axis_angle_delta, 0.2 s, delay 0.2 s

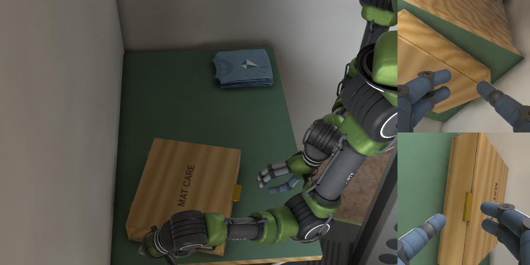R 289 141 133, 74 36 -57, 51 25 82, 42, tips 0 -30 145, 12 28 147, -12 29 147. L 517 421 174, 18 -45 -87, 80 58 -14, 30, tips 0 24 146, 12 -23 147, -12 -23 147. Base. Camera 228 1028 1349, 19 -64 -75, -96 -27 -1

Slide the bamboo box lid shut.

done
